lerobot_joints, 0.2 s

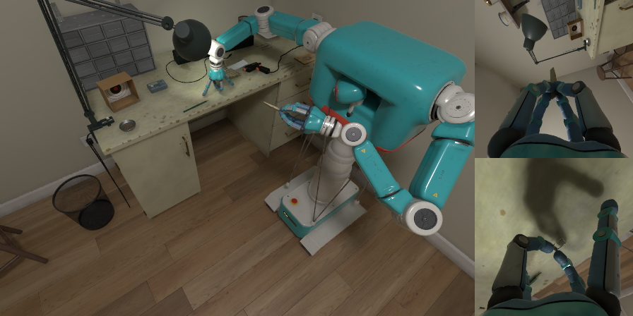R joints -3 86 -7 98 84 -78 -79, 336 -587 769, -1 0 -100, 5 100 0, 5, tips 0 -10 112, 85 0 117, 0 9 111, -81 0 120. L joints 46 31 -47 131 15 -39 66, 407 -54 1025, 48 -87 3, -36 -23 -91, 4, tips 0 8 122, 5 0 122, 0 -9 123, -5 0 123. Torso joints 355. Camera 881 372 1540, -37 -52 -77, -82 57 1
{"right_j1.pos": -2.6, "right_j2.pos": 86.3, "right_j3.pos": -6.7, "right_j4.pos": 97.7, "right_j5.pos": 84.4, "right_j6.pos": -78.4, "right_j7.pos": -79.4, "right_grip.pos": 4, "right_thumb_x.pos": 0.0, "right_thumb_y.pos": -9.7, "right_thumb_z.pos": 111.7, "right_index_x.pos": 85.1, "right_index_y.pos": 0.0, "right_index_z.pos": 117.5, "right_middle_x.pos": 0.0, "right_middle_y.pos": 9.1, "right_middle_z.pos": 111.5, "right_ring_x.pos": -81.1, "right_ring_y.pos": 0.0, "right_ring_z.pos": 119.9, "left_j1.pos": 46.4, "left_j2.pos": 30.7, "left_j3.pos": -46.7, "left_j4.pos": 131.4, "left_j5.pos": 14.8, "left_j6.pos": -38.7, "left_j7.pos": 66.1, "left_grip.pos": 3, "left_thumb_x.pos": 0.0, "left_thumb_y.pos": 8.3, "left_thumb_z.pos": 122.3, "left_index_x.pos": 5.1, "left_index_y.pos": 0.0, "left_index_z.pos": 122.0, "left_middle_x.pos": 0.0, "left_middle_y.pos": -8.6, "left_middle_z.pos": 122.8, "left_ring_x.pos": -4.7, "left_ring_y.pos": 0.0, "left_ring_z.pos": 122.9, "t1.pos": 355.3}

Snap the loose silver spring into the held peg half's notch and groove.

{"right_j1.pos": -3.1, "right_j2.pos": 86.4, "right_j3.pos": -5.7, "right_j4.pos": 97.7, "right_j5.pos": 86.4, "right_j6.pos": -78.9, "right_j7.pos": -79.9, "right_grip.pos": 0, "right_thumb_x.pos": 0.0, "right_thumb_y.pos": -4.1, "right_thumb_z.pos": 107.6, "right_index_x.pos": 85.4, "right_index_y.pos": 0.0, "right_index_z.pos": 117.6, "right_middle_x.pos": 0.0, "right_middle_y.pos": 0.9, "right_middle_z.pos": 106.3, "right_ring_x.pos": -84.4, "right_ring_y.pos": 0.0, "right_ring_z.pos": 117.2, "left_j1.pos": 46.5, "left_j2.pos": 30.9, "left_j3.pos": -46.7, "left_j4.pos": 131.3, "left_j5.pos": 14.9, "left_j6.pos": -38.6, "left_j7.pos": 66.0, "left_grip.pos": 0, "left_thumb_x.pos": 1.0, "left_thumb_y.pos": -17.7, "left_thumb_z.pos": 101.3, "left_index_x.pos": -23.9, "left_index_y.pos": 3.0, "left_index_z.pos": 97.0, "left_middle_x.pos": 2.0, "left_middle_y.pos": 26.4, "left_middle_z.pos": 91.8, "left_ring_x.pos": 27.3, "left_ring_y.pos": 3.0, "left_ring_z.pos": 93.9, "t1.pos": 355.3}
